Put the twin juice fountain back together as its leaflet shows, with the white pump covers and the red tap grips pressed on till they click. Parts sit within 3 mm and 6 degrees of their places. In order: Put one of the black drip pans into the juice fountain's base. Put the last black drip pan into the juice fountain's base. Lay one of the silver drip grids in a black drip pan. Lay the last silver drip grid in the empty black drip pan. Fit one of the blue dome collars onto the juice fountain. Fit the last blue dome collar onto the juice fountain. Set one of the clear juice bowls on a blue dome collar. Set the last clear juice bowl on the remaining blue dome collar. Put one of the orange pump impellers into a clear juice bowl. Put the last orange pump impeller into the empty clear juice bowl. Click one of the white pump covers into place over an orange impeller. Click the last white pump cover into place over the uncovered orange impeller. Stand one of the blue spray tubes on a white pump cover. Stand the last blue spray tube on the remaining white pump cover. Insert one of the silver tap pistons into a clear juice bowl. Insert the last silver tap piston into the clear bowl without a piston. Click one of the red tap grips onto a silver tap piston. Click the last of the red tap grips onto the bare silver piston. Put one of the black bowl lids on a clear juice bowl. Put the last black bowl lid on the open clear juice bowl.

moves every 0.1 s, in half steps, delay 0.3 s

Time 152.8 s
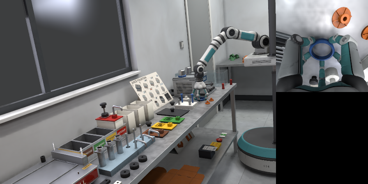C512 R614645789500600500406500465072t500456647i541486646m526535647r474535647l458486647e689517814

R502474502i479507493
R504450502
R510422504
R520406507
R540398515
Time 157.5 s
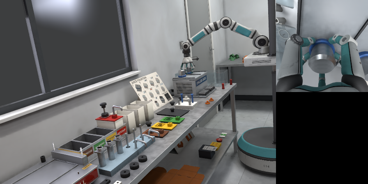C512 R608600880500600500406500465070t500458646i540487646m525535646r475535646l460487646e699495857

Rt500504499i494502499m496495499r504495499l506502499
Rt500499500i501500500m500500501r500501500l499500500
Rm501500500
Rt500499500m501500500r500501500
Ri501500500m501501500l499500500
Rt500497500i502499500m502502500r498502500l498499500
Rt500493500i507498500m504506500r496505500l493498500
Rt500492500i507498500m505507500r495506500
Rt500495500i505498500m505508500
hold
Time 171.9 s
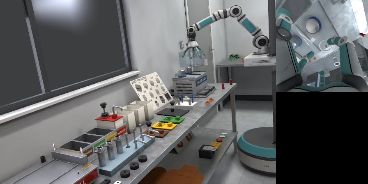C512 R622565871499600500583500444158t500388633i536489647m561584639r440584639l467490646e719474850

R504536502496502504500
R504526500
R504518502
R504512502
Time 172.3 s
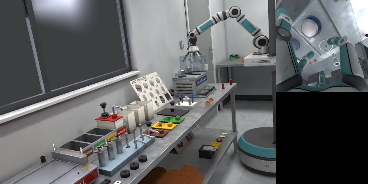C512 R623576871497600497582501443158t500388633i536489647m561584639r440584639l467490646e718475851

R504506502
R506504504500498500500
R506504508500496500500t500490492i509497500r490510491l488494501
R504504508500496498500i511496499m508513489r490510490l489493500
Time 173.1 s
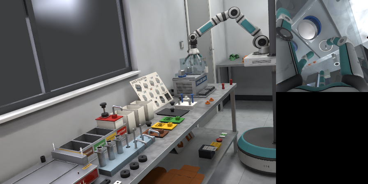C512 R623581872497600497584501445158t500387634i534488646m560584640r439584639l467488646e716477852

R502498496504504500500
hold
Rt500494494i515498502m508508492r492512490l484500502
Rt500495494i517498502m508507492l481501502
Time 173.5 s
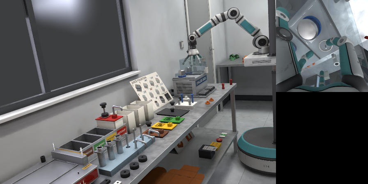C512 R622582871500600501583501445158t500387632i533488645m560584640r439584639l468487645e714478851

Rt500496495i518498502m508505492r492513489l479502503
Rt500495495i517500501m509506492l480503502
Rt500513511i498502500m494490506r507490507l502501500
R502494500t500528516i494503499m489484509r511483508l507501499
Rt500531515i491504499m487481509r513479508l511502499
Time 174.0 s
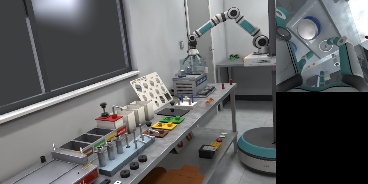C512 R622582871499600502583502444158t500387630i535488647m560585639r439585639l465489647e715478851

R502498500t500525507i489504499m488484504r512482504l509502499
Rt500515502i495502500m491488501r508488501l506502499
R504500502t500512500i495502500m493490500r507490500l506502499
Rt500511500i497501500m493491500r506491500l504501500
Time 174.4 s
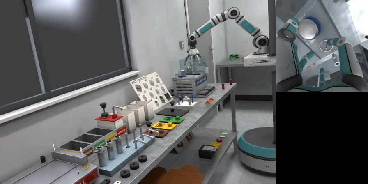C512 R622582870499600502583502444158t500410645i531490647m553572645r448572645l468490647e715478851

Rt500511500m493491500r507491500
Rt500511500m493491500r507491500
Rt500511500m493490500r507490500
Rt500512500m493490500r507490500
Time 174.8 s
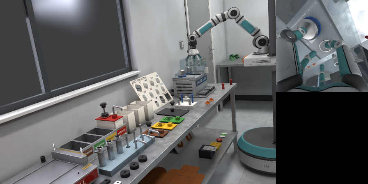C512 R622582871499600502583502444128t500428646i524492647m542558646r458558646l476492646e715478851

Rt500512500m493490500r507490500
Rt500512500m493490500r507490500
Rt500511500m493490500r507490500
Rt500511500m493490500r507491500
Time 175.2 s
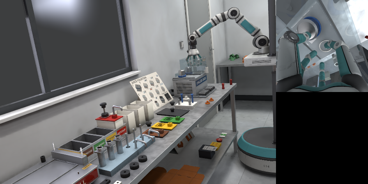C512 R622582871499600502583502444101t500442647i523493647m534547646r466547646l477493647e715478851

Rt500511500m493491500r507491500
Rt500512500m493491500r507491500
Rt500512500m493491500r507491500
Rt500512500m493490500r507491500
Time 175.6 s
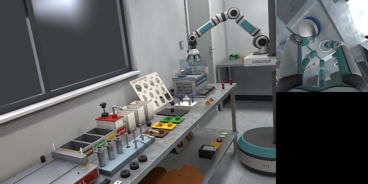C512 R622582871499600502583502444073t500456647i523493647m526536646r474536646l477493647e715478851

Rt500505500m494491500r506491500
Rt500505500m497496500r503496500
Rt500503500m497496500r503496500
Rt500512495i484505492m491488493r509488493l516505492
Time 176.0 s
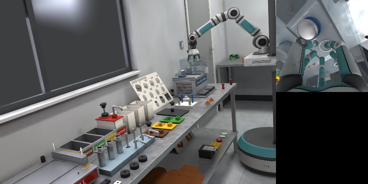C512 R622582871499600502583502444046t500470647i523493647m519526647r482526647l477493647e715478851

Rt500501500i500499500m499499500r501499500l501500500
Ri502499501m501501501r499500501l498499501
Rt500495502
hold
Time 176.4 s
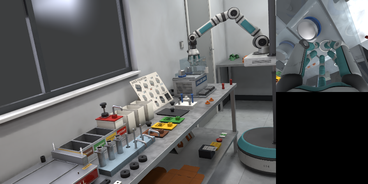C512 R622582871499600502583502444031t500477646i521494646m514519646r487519646l479493646e715478851

hold
Rt500481500i501500500m505507499r495507499
Rt500472504m510514504r490514504
Rt500468504m512516505r489516505
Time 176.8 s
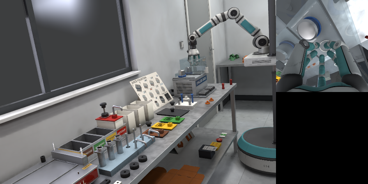C512 R622582871499600502583502444032t500476646i522493647m514519647r486519647l478493647e715478851

Rt500468500m512516504r489516504
Rt500469497m512517502r488517502
Rt500475496m512517501r488517501
Rt500484498m512517500r488517500
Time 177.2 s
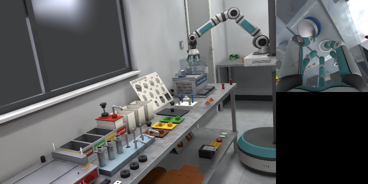C512 R622582871499600502583502444067t500451650i523493647m522530650r478530650l477493647e715478851

Rt500489498m512517498r488517498
Rt500491499m512517497r488517497
Rt500491498m512517495r488517495
Rt500491498m510513496r490513496
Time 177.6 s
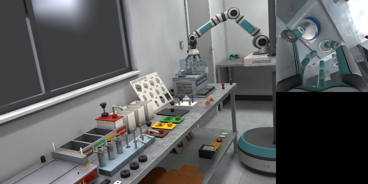C512 R622582871499600502583502444119t500419647i523493647m536549652r465549652l477493647e715478851

Rt500491497m508511496r492510497
R502494500t500491497r495507498
R502476500t500493497r497505498
R502452500
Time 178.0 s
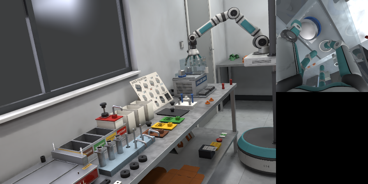C512 R622582871499600502583502444157t500408645i523493647m549568648r451567648l477493647e715478851

R504426502
R504410504498502500500
R506414518498514500500
R509430536500528500500
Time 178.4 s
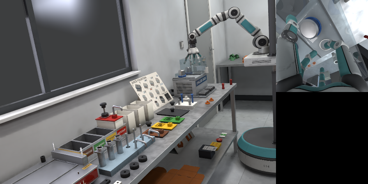C512 R622577870499600502583502444158t500398641i523493647m554575646r446575646l477492647e716477850

R512448556500544502500
R512458570500556502500
R514462578500562502500t500501500
R516462582500564502500
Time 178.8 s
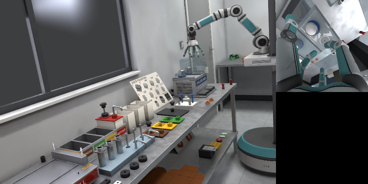C512 R623560874499600502576502435158t500398641i523493647m554575646r446575645l477492647e721473851

R516460582500564504500
R514464580500564504500
R512474576500566502500
R508486572500566502500t500499500
